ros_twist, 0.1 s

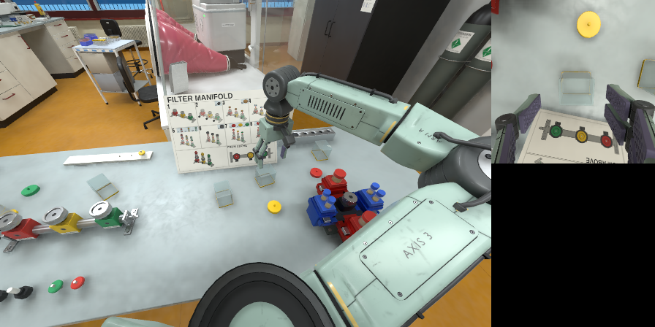R 670 16 136, 0 0 -100, -55 83 0, 81. Base. Head 11 46. Camera 235 16 548, 68 14 -72, 20 -98 0

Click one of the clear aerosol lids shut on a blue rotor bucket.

twist: {linear: {x: 0.019, y: 0.024, z: -0.117}, angular: {x: 0.00, y: 0.00, z: 0.00}}
gripper: {position: 0.081}
cmd_vel: {linear: {x: 0.000, y: 0.000}, angular: {z: 0.00}}
head: {pan: 0.00, tilt: 0.00}
